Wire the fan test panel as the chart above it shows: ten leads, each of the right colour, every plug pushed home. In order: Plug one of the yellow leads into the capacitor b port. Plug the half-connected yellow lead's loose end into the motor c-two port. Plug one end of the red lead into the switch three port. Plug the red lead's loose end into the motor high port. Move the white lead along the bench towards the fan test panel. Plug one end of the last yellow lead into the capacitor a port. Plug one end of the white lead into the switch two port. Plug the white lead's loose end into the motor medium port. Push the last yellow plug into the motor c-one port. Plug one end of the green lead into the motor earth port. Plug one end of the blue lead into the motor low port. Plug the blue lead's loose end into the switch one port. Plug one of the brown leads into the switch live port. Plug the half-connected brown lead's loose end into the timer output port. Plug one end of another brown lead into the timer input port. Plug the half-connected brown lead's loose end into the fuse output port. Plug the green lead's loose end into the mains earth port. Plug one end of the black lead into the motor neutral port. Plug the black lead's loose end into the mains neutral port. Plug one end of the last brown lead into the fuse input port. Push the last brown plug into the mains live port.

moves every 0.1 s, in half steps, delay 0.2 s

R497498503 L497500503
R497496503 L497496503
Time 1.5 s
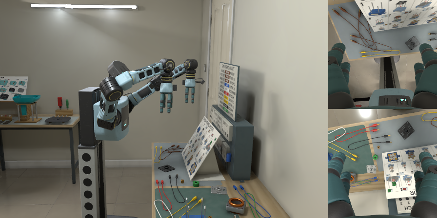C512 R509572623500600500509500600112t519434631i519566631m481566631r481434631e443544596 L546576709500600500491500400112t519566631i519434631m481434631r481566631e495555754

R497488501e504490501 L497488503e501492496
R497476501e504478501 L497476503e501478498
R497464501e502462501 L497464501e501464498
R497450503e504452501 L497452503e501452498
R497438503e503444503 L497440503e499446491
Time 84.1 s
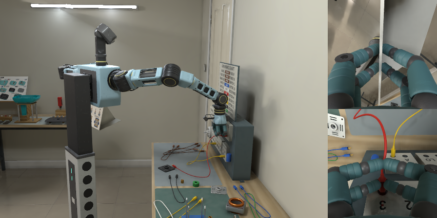C512 R584617640505600500494500600000t519496609i519507610m481509609r481490609e515530621 L371583821480597485577525558000t519504629i519492629m481491630r481503630e325541780

R513500499
hold
hold
hold
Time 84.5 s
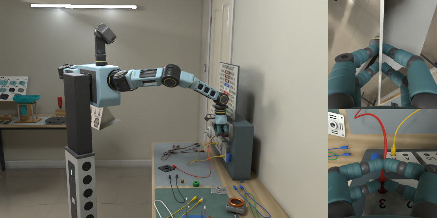C512 R585617640505600500494500600000t519496609i519507610m481509609r481490609e516531622 L371583821480597485577525558000t519504629i519492629m481491630r481503630e325541780

R503500499t500505496i500490493m500493495r500508495
R494498498t500495501i500501499m500502500r500499500
R493498497t500484505i500516504m500515505r500485505
R493496497t500474507i500524506m500522507r500478507
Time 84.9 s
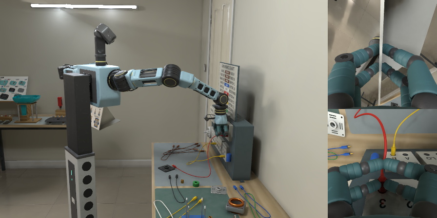C512 R585617640506600500494500600000t519495609i519507610m481510609r481490609e515530621 L372583821480597485577525558000t519504629i519492629m481491630r481503630e325541780

R491482497t500478505i500522505m500521506r500478506
R484464496m500513503r500487503
R455452494t500495500r500495501
R422454492m500502500r500499500e454456429
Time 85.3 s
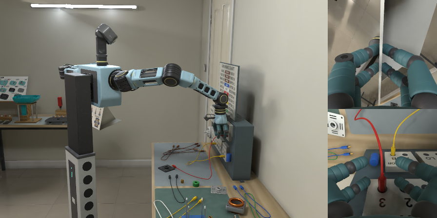C512 R584615640506600500494500600043t519470616i519529615m481530615r481469616e514528619 L372583821480597485577525558000t519504629i519492629m481491630r481503630e325541780

R386464490e434464403
R362478491e423464403
R346496494499498502500e423458420
R341512496e429440450
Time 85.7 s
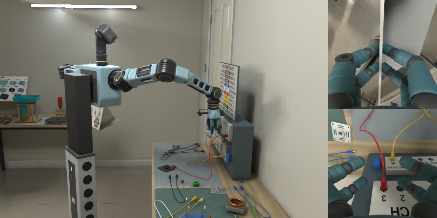C512 R570608638507600500495500600047t519468616i519531615m481532616r481468616e505522605 L372583821480597485577525558000t519504629i519492629m481491630r481503630e325541780

R345534493
R354556491
R371572490500502504500
R393578490
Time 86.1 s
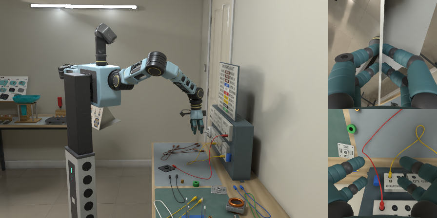C512 R547612638507600500493501600047t519468616i519531615m481532616r481468616e495512599 L372583821480597484577525558000t519504629i519492629m481491630r481503630e325541780

R417570493
R441554493
R463534497
R480516497
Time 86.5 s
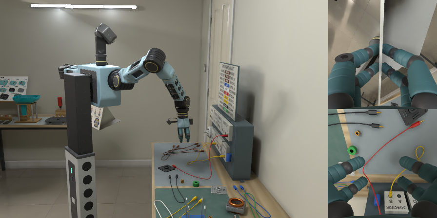C512 R532624637506600500494501600047t519468616i519531615m481532616r481468616e495511600 L372583821480597485577525558000t519504629i519492629m481491630r481503630e325541780

hold
R497500497502500501500
R499500497
hold
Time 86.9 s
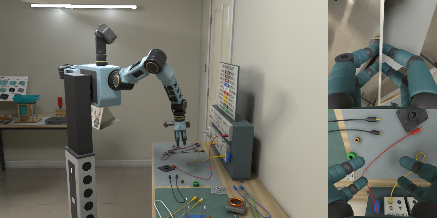C512 R529626637506600500494500600047t519468616i519531615m481532616r481468616e495511600 L372583821480597485577525558000t519504629i519492629m481491630r481503630e325541780

hold
R499500497500498500500
R502498494500494500500
R505496491498482499500e495504492
R510494485498470499500e489510483
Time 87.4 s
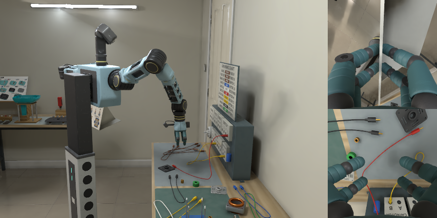C512 R530626637505600500494500600047t519468616i519531615m481532616r481468616e495511600 L372583821480597485577525558000t519504629i519492629m481491630r481503630e325541780

R514494480496454499500e485514477
R515494476496438499500e481520471
R516494474496424499500e478524468
R516496474497410501500e477530466
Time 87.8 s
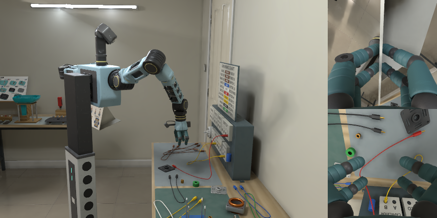C512 R531625635506600500476501597047t519468616i519531615m481532616r481468616e493513597 L372583821480597484577525558000t519504629i519492629m481491630r481503630e325541780

R515498478497400501500e478538466
R513500481499392504500e480542467
R511502487499386504500e485546471
R509504493500382504500e488548474
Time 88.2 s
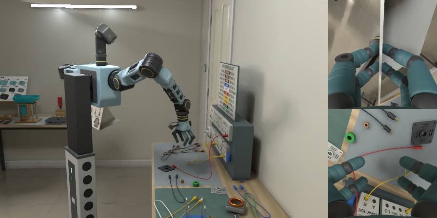C512 R534624631505600501433502574047t519468616i519531615m481532616r481468616e489518592 L372583821480597484577525558000t519504629i519492629m481491630r481503630e325541780

R507506498501380503500e488546476
R505506504504384501500e492546482
R504506508506390502500e498544489
R505506510506400502500
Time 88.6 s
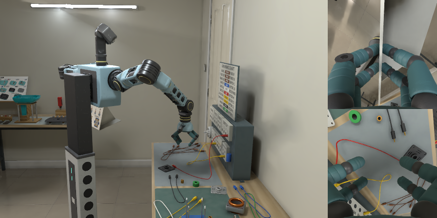C512 R536625630501600504402500520047t519468616i519531615m481532616r481468616e488526588 L372583821480597485577525558000t519504629i519492629m481491630r481503630e325541780

R505504510506412502500e505532498
R503502510504428501500e503528497
R502500507504448500500
R500500504503468499500
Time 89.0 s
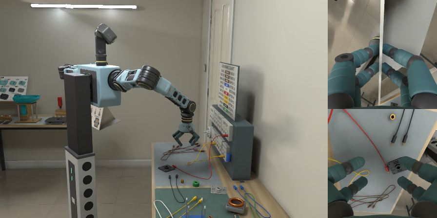C512 R536626632497600506406499466047t519468616i519531615m481532616r481468616e488531587 L372583821480597485577525558000t519504629i519492629m481491630r481503630e325541780

hold
R498500499500494500500
R498500499500498500500
hold
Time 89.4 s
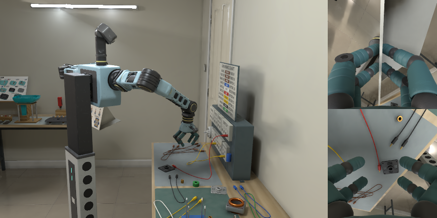C512 R537626633496600507414500449047t519468616i519531615m481532616r481468616e488533587 L372583821480597485577525558000t519504629i519492629m481491630r481503630e325541780

hold
R495508507t500503497i500497497m500496497r500503497
R491518518t500505496i500497498m500496498r500504498
R482538538t500503499i500495499m500495499r500505499
